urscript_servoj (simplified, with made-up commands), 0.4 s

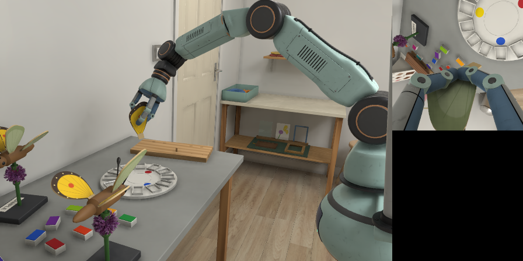R joints 2 40 68 39 63 138, 638 116 1022, 13 55 -82, -90 -27 -33, 0, tips 0 -7 146, 6 3 146, -9 6 146. Torso joints 274. Base. Camera -30 902 1299, 48 -83 -29, -86 -51 4
servoj([0.0373, 0.6938, 1.1824, 0.6808, 1.0980, 2.4112])
rq_move(255)
set_thumb([0.000, -0.007, 0.146])
set_index([0.006, 0.003, 0.146])
set_middle([-0.009, 0.006, 0.146])
set_torso([0.274])
set_base([0.000, 0.000, 0.0000])

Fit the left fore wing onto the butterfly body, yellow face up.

servoj([-0.1150, 0.7153, 1.1027, 0.6875, 1.2633, 2.4320])
set_thumb([0.000, 0.002, 0.141])
set_index([-0.007, -0.004, 0.138])
set_middle([0.002, -0.002, 0.139])
